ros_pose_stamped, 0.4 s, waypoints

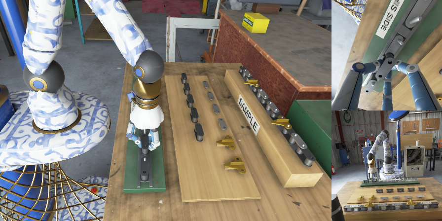R 374 -155 49, -2 1 -100, 100 3 -2, 8, tips 0 -14 145, 8 7 143, -8 8 143. Base. Camera 382 -628 533, 7 79 -60, 100 -5 5
pose: {position: {x: 0.3735, y: -0.1552, z: 0.0486}, orientation: {x: -0.697, y: -0.717, z: 0.002, w: 0.010}}
gripper: {position: 0.0079}
thumb: {thumb_x: 0.0000, thumb_y: -0.0142, thumb_z: 0.1455}
index: {index_x: 0.0075, index_y: 0.0075, index_z: 0.1430}
middle: {middle_x: -0.0080, middle_y: 0.0076, middle_z: 0.1428}
base: {forward: 0.0000, left: 0.0000, turn_left: 0.000}

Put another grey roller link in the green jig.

pose: {position: {x: 0.3728, y: -0.1548, z: 0.0383}, orientation: {x: -0.696, y: -0.718, z: 0.002, w: 0.010}}
gripper: {position: 0.0000}
thumb: {thumb_x: 0.0000, thumb_y: -0.0095, thumb_z: 0.1427}
index: {index_x: 0.0063, index_y: 0.0041, index_z: 0.1419}
middle: {middle_x: -0.0067, middle_y: 0.0045, middle_z: 0.1417}
base: {forward: 0.0001, left: -0.0001, turn_left: 0.000}
